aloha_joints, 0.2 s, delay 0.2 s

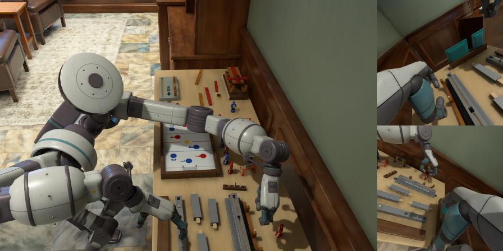R joints 65 121 -11 134 99 -53 41, 543 -400 230, 0 0 -100, 100 0 0, 119, tips 21 -14 152, 30 130 154, 6 130 155. L joints 124 2 -64 55 93 -76 -28, 879 -224 130, -9 -4 -100, -19 98 -2, 15, tips 24 -33 133, 26 -83 135, 8 -54 93. Torso joints 227. Base. Camera 711 -965 1127, -12 77 -63, 99 16 2
[2.159, 0.039, -1.121, 0.957, 1.631, -1.333, -0.491, 0.13, 0.024, -0.033, 0.133, 0.026, -0.083, 0.135, 0.008, -0.054, 0.093, 1.141, 2.109, -0.198, 2.335, 1.725, -0.933, 0.709, 1.00, 0.021, -0.014, 0.152, 0.030, 0.130, 0.154, 0.006, 0.130, 0.155, 0.227, 0.000, 0.000, 0.000]

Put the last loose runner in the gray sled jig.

[2.109, 0.004, -1.133, 0.903, 1.575, -1.267, -0.513, 0.13, 0.024, -0.033, 0.133, 0.026, -0.084, 0.135, 0.008, -0.054, 0.093, 1.147, 2.107, -0.203, 2.336, 1.727, -0.932, 0.707, 1.00, 0.021, -0.014, 0.152, 0.030, 0.130, 0.154, 0.006, 0.130, 0.155, 0.227, 0.000, 0.000, 0.000]
